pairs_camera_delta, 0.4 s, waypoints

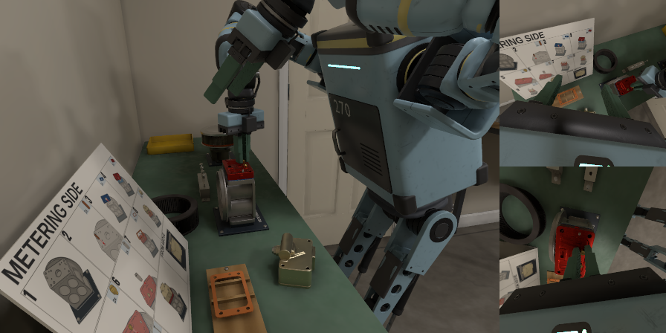R -19 -24 830, 2 94 35, 81 -22 55, 10. L -37 -120 496, -59 65 49, 36 -33 87, 75. Base. Camera 1276, -3 -94 -35

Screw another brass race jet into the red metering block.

R: position x=+2 y=-1 z=-2 rotation rx=-0.3 ry=-0.3 rz=-0.3 grip=+13 | L: position x=+1 y=+0 z=+0 | base forward=+0 left=+0 turn_left=+0.0
